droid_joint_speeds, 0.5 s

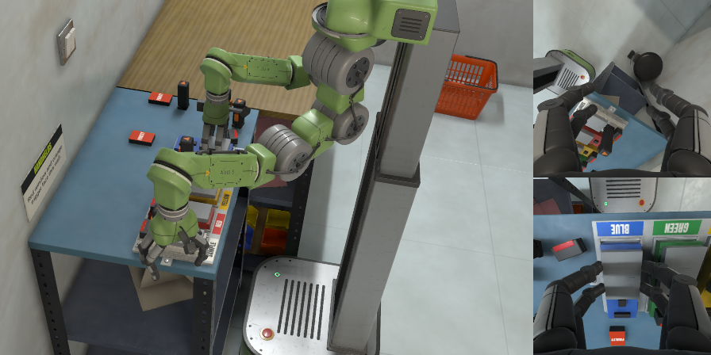R joints -32 -34 70 70 129 136 71, 369 -17 51, 0 0 -100, 0 100 0, 48, tips 19 -32 146, 18 32 146, -18 32 146, -18 -32 146. L joints 50 -14 84 46 67 -156 -127, 349 521 165, 0 0 -100, 81 59 0, 76, tips 18 46 146, 18 -46 147, -18 -46 147, -18 46 147. Torso joints 767. Base. Camera 122 1393 1226, 5 -74 -67, -99 -14 9

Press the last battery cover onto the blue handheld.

[0.00, 0.05, -0.13, 0.02, 0.08, -0.12, 0.08, 0.74, 0.000, 0.000, 0.000, 0.000, 0.000, 0.000, 0.000, 0.000, 0.000, 0.000, 0.000, 0.000, 0.00, 0.02, -0.01, -0.01, -0.01, 0.00, 0.00, 0.39, 0.000, 0.000, 0.000, 0.000, 0.000, 0.000, 0.000, 0.000, 0.000, 0.000, 0.000, 0.000, -0.001, 0.000, 0.000, 0.000]
